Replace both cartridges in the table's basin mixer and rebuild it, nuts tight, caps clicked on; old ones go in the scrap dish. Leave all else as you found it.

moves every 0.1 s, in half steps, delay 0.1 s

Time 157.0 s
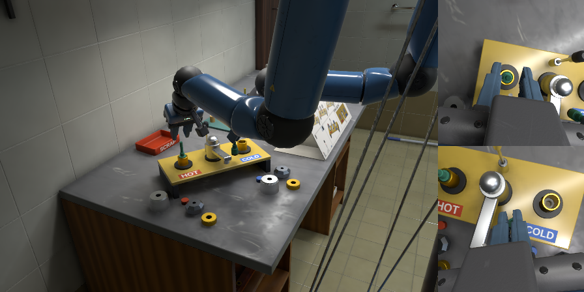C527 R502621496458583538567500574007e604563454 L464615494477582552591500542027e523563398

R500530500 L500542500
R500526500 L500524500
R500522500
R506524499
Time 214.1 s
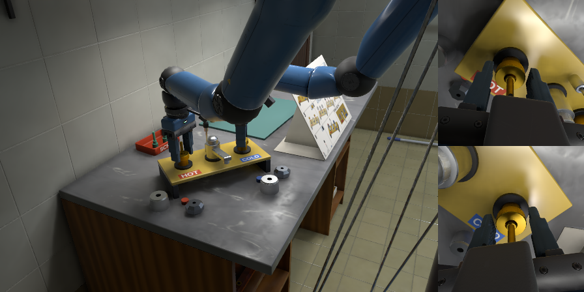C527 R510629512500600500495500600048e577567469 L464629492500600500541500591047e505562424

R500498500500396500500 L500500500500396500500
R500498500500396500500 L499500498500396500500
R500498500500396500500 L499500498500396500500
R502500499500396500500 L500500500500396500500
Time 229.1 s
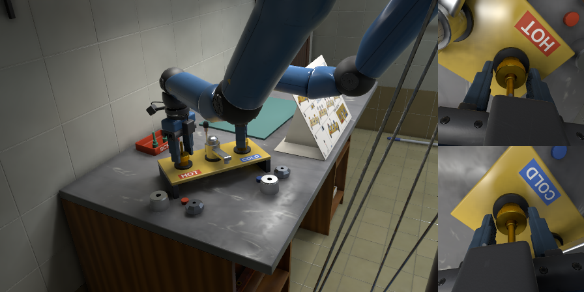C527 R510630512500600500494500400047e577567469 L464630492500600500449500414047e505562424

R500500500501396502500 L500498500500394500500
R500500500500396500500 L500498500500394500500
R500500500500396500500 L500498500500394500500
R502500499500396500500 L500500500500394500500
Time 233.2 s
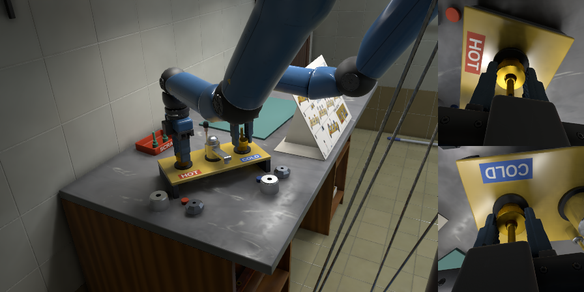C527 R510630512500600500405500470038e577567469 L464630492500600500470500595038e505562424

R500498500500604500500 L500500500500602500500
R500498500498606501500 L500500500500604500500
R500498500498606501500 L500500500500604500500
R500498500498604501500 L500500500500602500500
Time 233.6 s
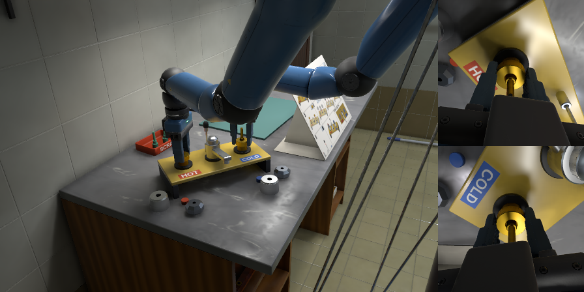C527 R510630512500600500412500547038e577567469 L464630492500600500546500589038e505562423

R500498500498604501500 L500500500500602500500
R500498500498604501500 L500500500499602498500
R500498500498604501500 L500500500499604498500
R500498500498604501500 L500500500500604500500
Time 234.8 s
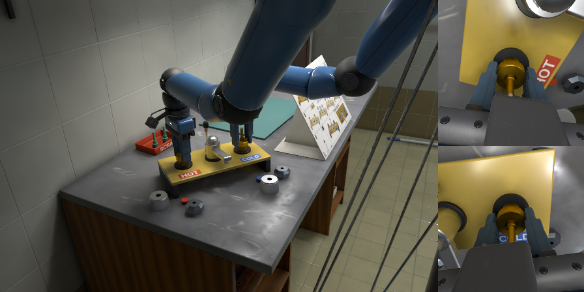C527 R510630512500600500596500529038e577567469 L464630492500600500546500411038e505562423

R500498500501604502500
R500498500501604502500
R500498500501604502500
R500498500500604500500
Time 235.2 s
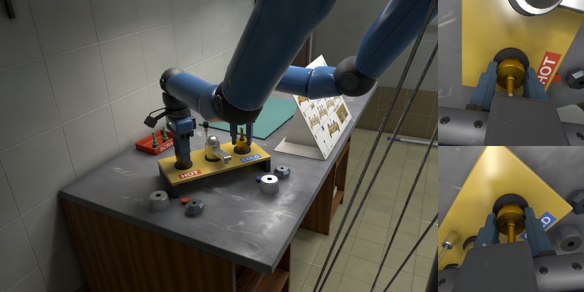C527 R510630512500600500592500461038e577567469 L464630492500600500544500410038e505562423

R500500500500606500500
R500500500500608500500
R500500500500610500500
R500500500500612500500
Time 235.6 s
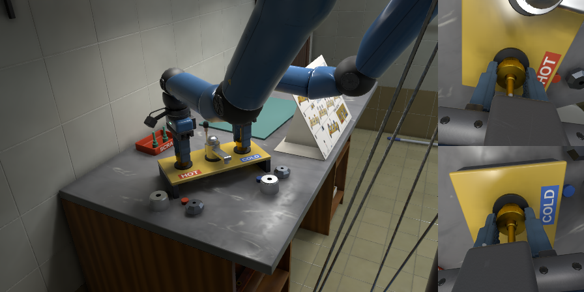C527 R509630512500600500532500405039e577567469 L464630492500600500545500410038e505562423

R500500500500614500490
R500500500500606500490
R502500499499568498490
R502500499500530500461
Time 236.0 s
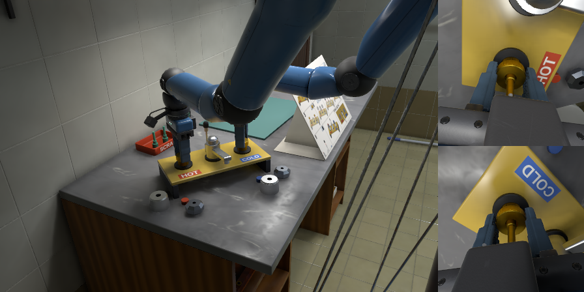C527 R509630512499600500470500405039e577567469 L464630492500600500545500411038e505562423

hold
hold
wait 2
R500500500499506498510
R500500500499506498508
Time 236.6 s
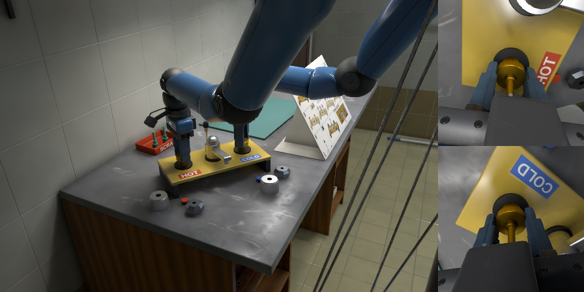C527 R510630512500600500465500406039e577567469 L464630492500600500545501411038e505562423

hold
hold
hold
hold
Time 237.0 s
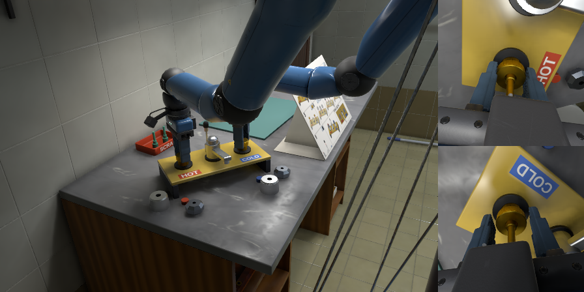C527 R510630512500600500463500407047e577567469 L464630492499600500545501411038e505562423

R500498500500484500500 L500500500499524498500
R500498500500456500500 L500500500499566498500
R500500500500436500500 L500500500499594498500
R500500500500430500500 L500500500498602501500
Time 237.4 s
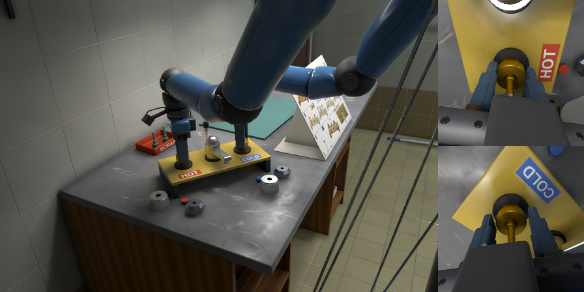C527 R510630512500600500484500401047e577567469 L464630492500600500514500401038e505562423

R500500500500446500500 L500500500498580501500
R500500500500474500500 L500500500498540501500
hold
hold
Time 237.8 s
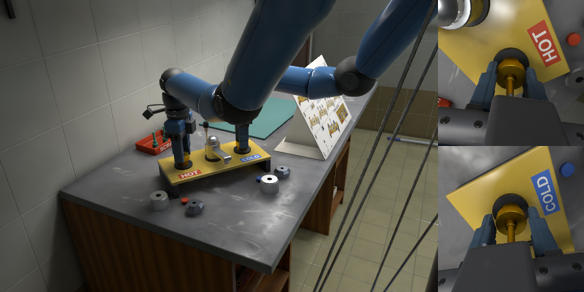C527 R510630512500600500515500401047e577567469 L464630492500600500468500405038e505562423

R501500502500502500460
R500500500500500500460
R500498500500500500460
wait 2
R500500500500500500490
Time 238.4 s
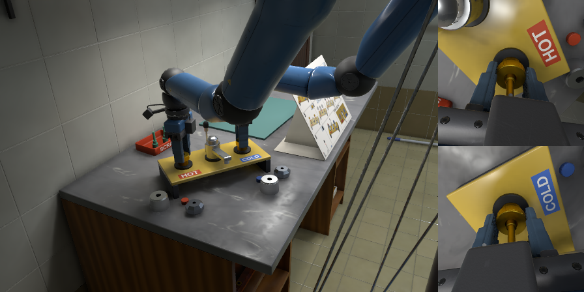C527 R510630512500600500515500401039e577567469 L464630492500600500468500405038e505562423

R500500500500506500490 L498498501498506501500
R500500500500530500490 L498498501498530501500
R500500500500556500500 L498498501498556501500
R500500500500572500500 L498498501498570501500
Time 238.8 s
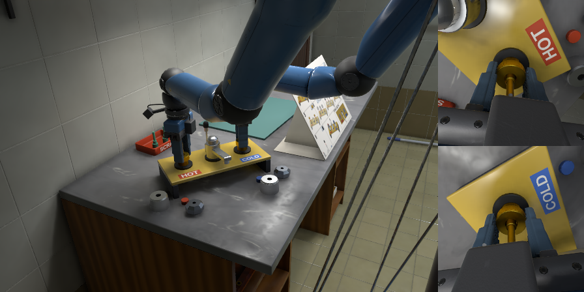C527 R510630512500600500508500400039e577567469 L464630492500600500460500408038e505562423

R500500500500570500500 L498498501498570501500
R502500499500546500500 L500498500498546501500
hold
hold
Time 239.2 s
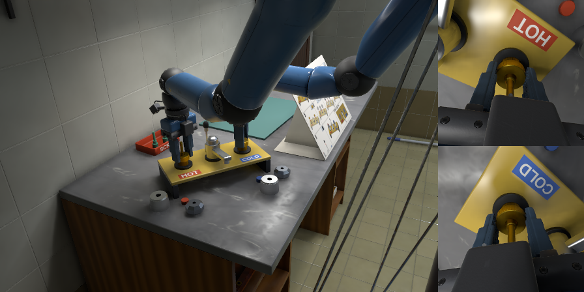C527 R509630512500600500467500406039e577567469 L464630492500600500428500431038e505562423

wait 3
L498498501501508502510
L498498501501508502509
hold
hold
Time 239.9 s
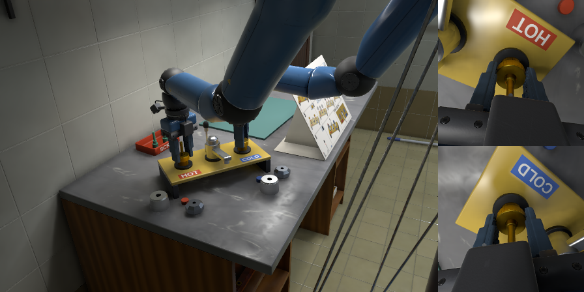C527 R509630512500600500466500406039e577567469 L464630492500600500426500433042e505562423

L500500500
hold
L502500499500498500500
L502498499500472500500
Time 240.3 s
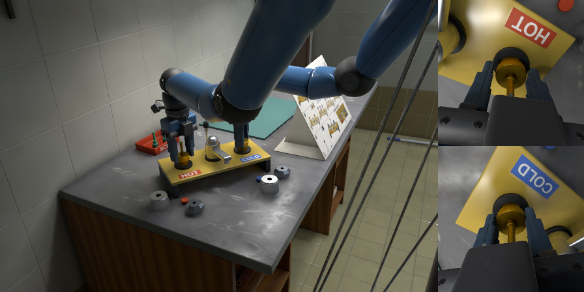C527 R509630512500600500466500406039e577567469 L464630492500600500425500434047e505562423

L500498500500444500500
L500500500500432500500
L500500500500434500500
L501500497500460500500
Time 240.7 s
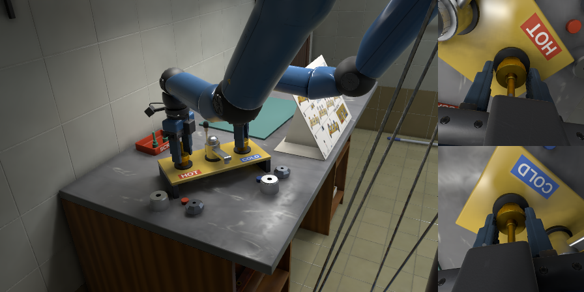C527 R509630512500600500465500406039e577567469 L464630492500600500462500407047e505562424

L501498497500486500500
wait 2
L500500500500500500460
L500500500500500500460
L500500500500500500460
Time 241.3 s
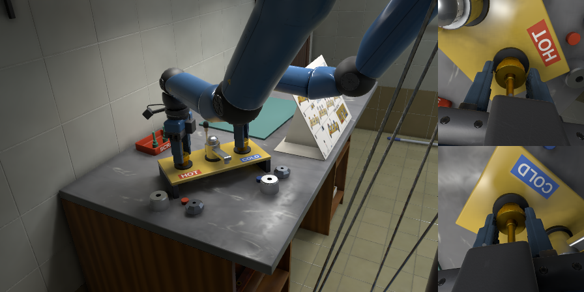C527 R509630512500600500465500406039e577567469 L464630492500600500468500405047e505562423

hold
L500498500
L500498500500500500490
L500498500500506500490
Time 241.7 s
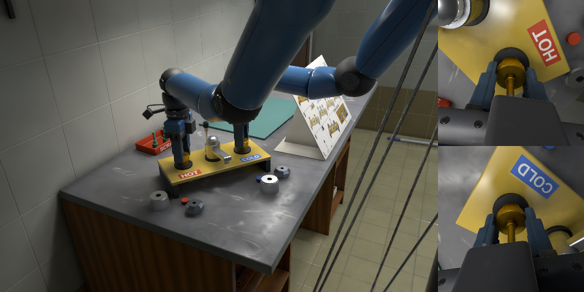C527 R509630512500600500465500406039e577567469 L464630492500600500469500405038e505562423

L500498500500530500490
L500498500500558500500
L500498500500574500500
L502498499500572500490
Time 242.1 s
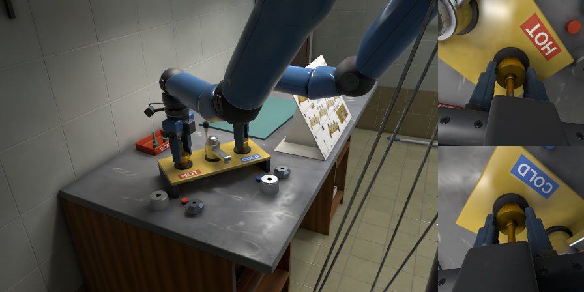C527 R509630512500600500465500406039e577567469 L464630492500600500446500416039e505562424

L502498499500548500490
L502498499500522500490
hold
hold
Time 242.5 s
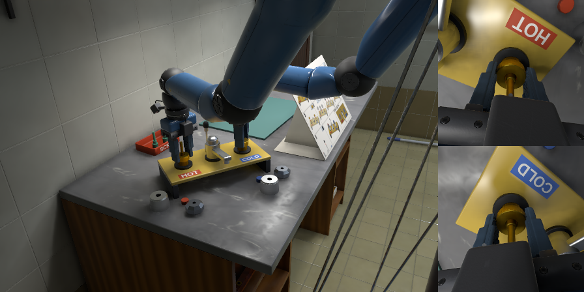C527 R509630512500600500465500406039e577567469 L464630492500600500426500433038e505562423

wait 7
R500500500500504500530 L500498500500502500531
hold
hold
hold
L502498499
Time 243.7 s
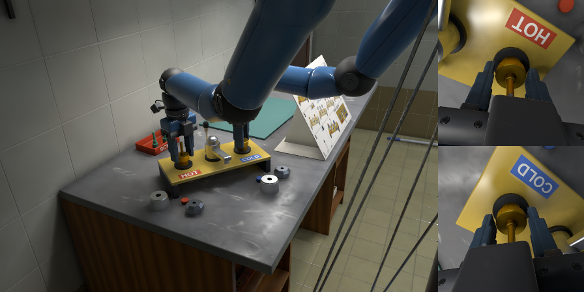C527 R510630512500600500464500407060e577567469 L464630492500600500425500434059e505562424

hold
hold
hold
R500500500500476500500 L500500500500480500500
R500500500500432500500 L500500500500446500500
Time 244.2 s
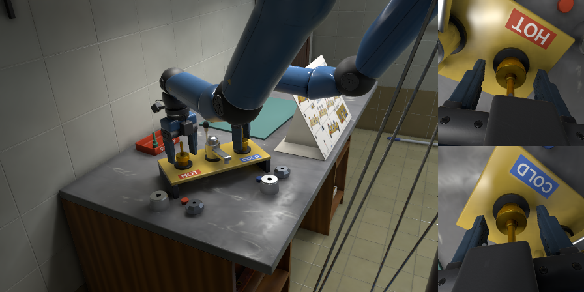C527 R510630512500600500463500407069e577567469 L465630492500600500425500434069e505562423

R500498500500404500500 L500498500500424500500
R502498499500396500500 L500498500500416500500
R502488499500410500500 L500500500500416500500
R502470499500436500500 L500500500500416500500
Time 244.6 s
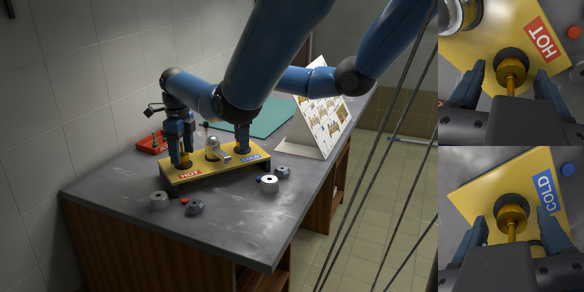C527 R510630512500600500525500403069e577567469 L464630492500600500466500406069e505562423

R500450500498456501500 L500498500500414500500
R500438500498464501500 L502498499500416500500
R503434494500466500500 L502488499500428500500
R509440481502464499500 L500470500500446500500
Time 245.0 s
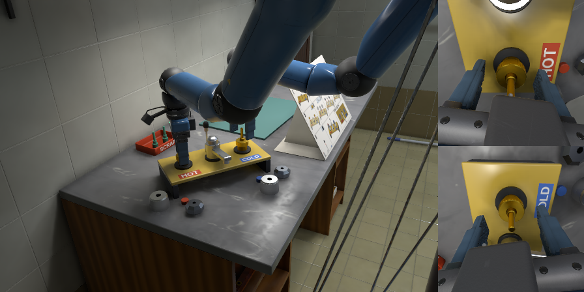C527 R510619512499600500563500423069e577567469 L465629492500600500536500407069e505562423

R520458458500464500500 L500450500500458500500
R533478434499464498500 L502438499500464500500
R542500417499464498500 L498442492498464501500
R544522409500464500500 L492456482498464501500
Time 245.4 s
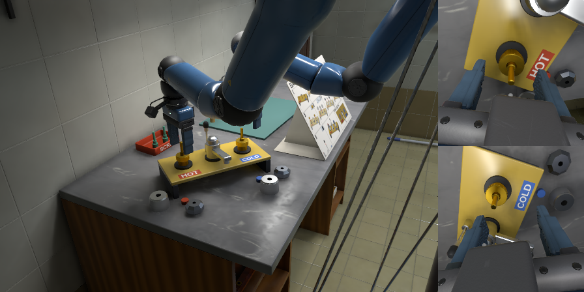C527 R514611503500600500580500440069e582570465 L464620492500600501561500421069e505562423

R543542412500466500500 L483472463500464500500
R538556419500466500500 L473488442500464500500
R531568431499464498500 L464506426499466498500
R526580445499464498500 L461524421499466498500
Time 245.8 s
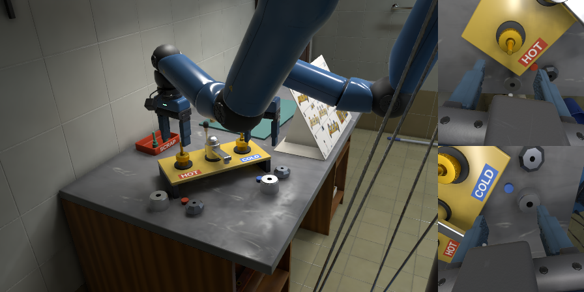C527 R523619485499600500593501464069e595576454 L461613484499600500580501441069e505565418

R517576462498464501500 L462540423500464500500
R509560481498464501500 L466552430500464500500
R503538494500474500500 L474562444500464500500
R502516499500488500500 L480570458498464501500
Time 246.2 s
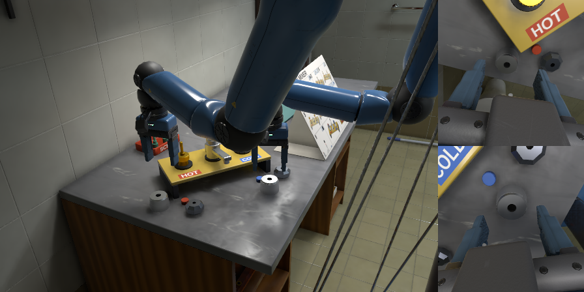C527 R527635476500600500600500491069e603578450 L453621468500600500593500464069e505569408

L487566473498464501500
L493550488501466502500
L498530497501474502500
L502512499500486500500
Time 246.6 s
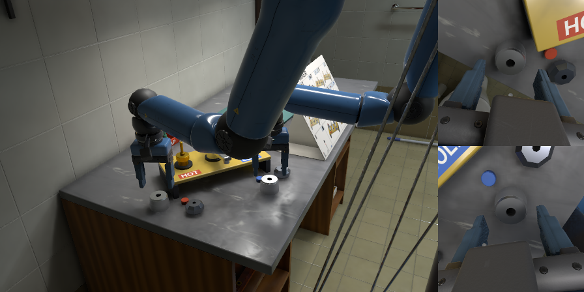C527 R527637476500600500600500497069e603578450 L449635461500600500600500491069e505571404

hold
hold
R498524501 L500524500
R498550501 L500550500
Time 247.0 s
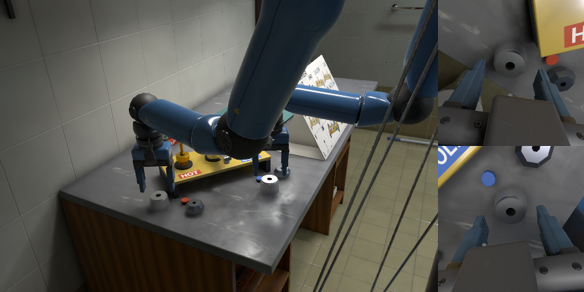C527 R527637476500600500600500496069e603578450 L450637461500600500600500497069e505571404

R500552500 L500552500500502500500
R500540500 L498540501
R500522500 L500522500
hold
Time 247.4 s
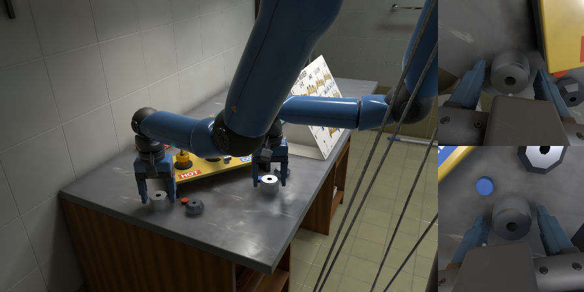C527 R527647476500600500600500496069e602578450 L449647461500600500600500496069e504570406

hold
R502500499500500500460 L502500499500500500460
R502500499500500500460 L500500500500500500460
R500500500500500500460 L500500500500500500460
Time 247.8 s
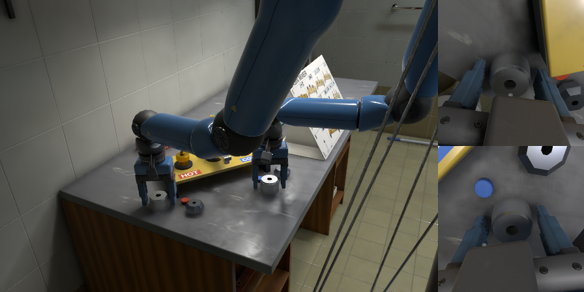C527 R527648476500600500600500496069e602578450 L450648461500600500600500496069e504570406

R500500500500500500460 L500500500500500500460
R500500500500500500460 L500500500500500500460
R500500500500500500490 L499500498500500500490
R500496500500500500490 L499496498500500500490
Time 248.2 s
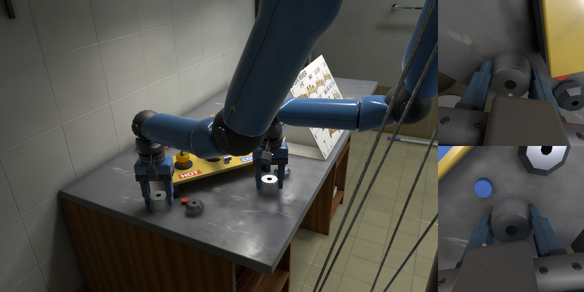C527 R527648476500600500600500496052e602578450 L449648461500600500600500496052e504570406

R500478500500500500490 L500478500500500500490
R498456501500498500500 L501454502500498500500
R496432509500492500500 L504430502500492500500
R491416519500484500500 L503410505500484500500
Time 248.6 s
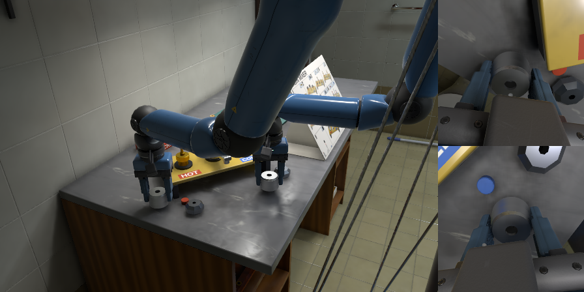C527 R527643476500600500600500497052e602578450 L449643461500600500600500497052e505570405

R484414535500480500500 L505400513500480500500
R477418551500480500500 L510398522500480500500
R469426562500482500500 L516404535500480500500
R464432570502482499500 L522414550499480498500
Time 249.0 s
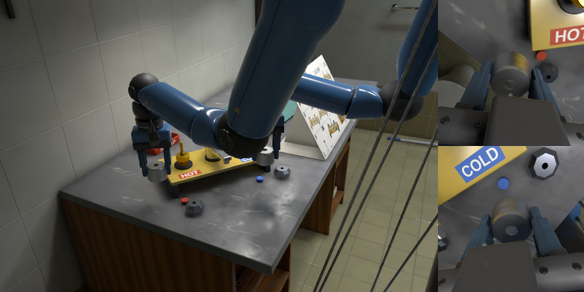C527 R523623485499600500599501512052e594576455 L451619465499600501599501512052e505570407

R464440577502480499500 L532432567499480498500
R463448580500480500500 L540452581500482500500
R464460577500480500500 L543480586500482500500
R465474571500480500500 L539504582500480500500
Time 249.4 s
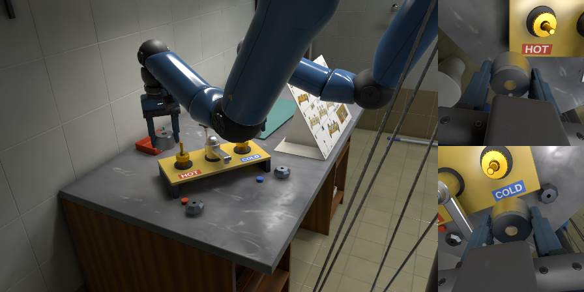C527 R514611502500600500596500527052e581570465 L459607480500600500596500527052e504565418

R474496555500482500500 L529518562500480500500
R484512532501482502500 L518522538502482499500
R493512511 L509514516
L504502502503496501500
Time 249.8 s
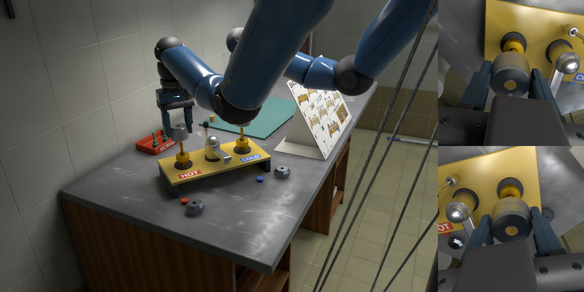C527 R510610512500600499592500539052e576566470 L464610492500600499592500539052e504561424

R502498496502500499500
hold
L500500500
hold
